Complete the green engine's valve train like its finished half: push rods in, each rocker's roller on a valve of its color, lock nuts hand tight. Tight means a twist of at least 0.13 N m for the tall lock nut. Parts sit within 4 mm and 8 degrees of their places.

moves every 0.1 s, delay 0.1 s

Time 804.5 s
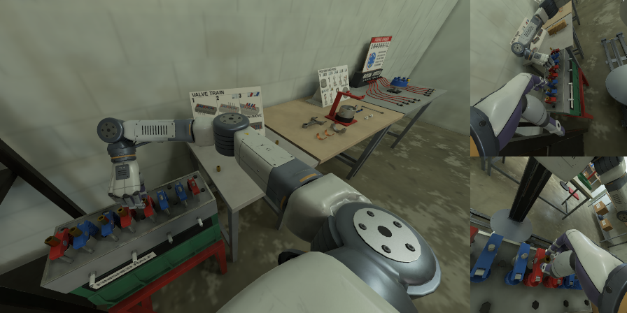C541 R430606321500600498537498407006t515531625i515561626m507544574r490540566l478539559e496557340 L390556252500600500451500413096t515512623i521394624m504394625r487393622l472396602e374567177 E460540

Rt500509498i501494498m499500499r500500499
R500500501501499500500t501516496i502489496m500500497r500500497l501500498
Rt502522493i503485493
Ri503484493m500500497r500500497l501501497
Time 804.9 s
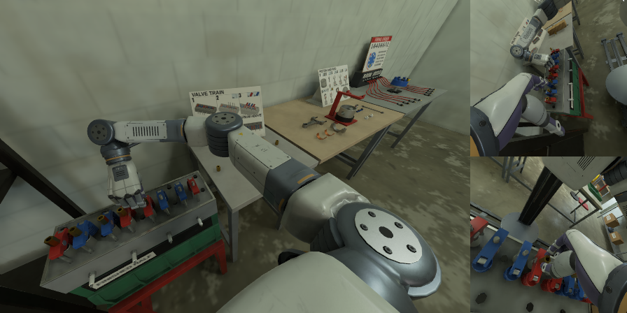C541 R430605321500600499543499410004t515533625i516559626m507544572r490540564l479539558e495555340 L390556252500600500451500413096t515512623i521394624m504394625r487393622l472396602e374567177 E460540

Ri502483493m500500497r500500497
R500499500501509500500t502519494m500500497r500500497l500500498
R500499500500520500500m500500497r500500497l500500498
R500500500500534500500e530500517
